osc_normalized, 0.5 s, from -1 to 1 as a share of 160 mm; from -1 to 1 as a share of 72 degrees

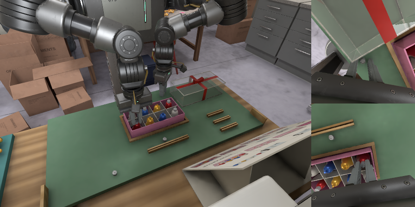R 529 -110 77, 0 0 -100, 3 -100 0, 13. L 356 76 33, 0 0 -100, 73 -69 0, 26. Base. Camera 963 -211 540, -70 29 -66, 38 93 0

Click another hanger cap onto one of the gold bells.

[0.001, 0.000, 0.003, 0.000, 0.000, 0.000, 0.53, 0.000, 0.000, 0.000, 0.000, 0.000, 0.000, 1.00, 0.000, 0.000, 0.000]
